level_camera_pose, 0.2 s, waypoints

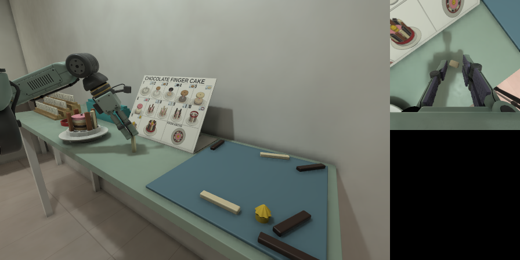R -228 209 610, 44 89 14, 31 -1 -95, 34. Base. Camera 295, 1 32 95, 100 -2 0
R443552402544589514531499405034 B500500500

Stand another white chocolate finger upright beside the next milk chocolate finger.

R444551403516598511563498422034
